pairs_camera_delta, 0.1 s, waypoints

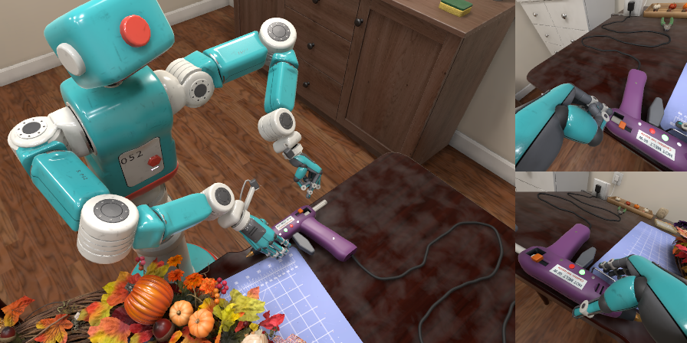R 39 133 812, 46 26 85, 62 59 -52, 59, tips 10 -4 82, 14 64 84, 3 66 83, -8 67 80, -19 66 69. L 108 50 832, -8 99 12, -98 -5 -19, 0, tips 14 -29 53, 12 -30 82, 4 -29 49, -7 -26 44, -15 -25 39. Camera 728, 0 -66 -75

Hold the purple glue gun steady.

R: position x=+1 y=+5 z=+6 rotation rx=+0.5 ry=+0.1 rz=+0.0 grip=+1 thumb thumb_x=+0 thumb_y=-1 thumb_z=+0 index index_x=+0 index_y=+2 index_z=-1 middle middle_x=+0 middle_y=+0 middle_z=+0 ring ring_x=+0 ring_y=+0 ring_z=+0 little little_x=+0 little_y=+0 little_z=+0 | L: position x=+0 y=+2 z=+2 rotation rx=-0.1 ry=-0.1 rz=-0.2 thumb thumb_x=+0 thumb_y=+0 thumb_z=+0 index index_x=+0 index_y=-1 index_z=+0 middle middle_x=+0 middle_y=+0 middle_z=+1 ring ring_x=+0 ring_y=+0 ring_z=+0 little little_x=+0 little_y=+0 little_z=+1
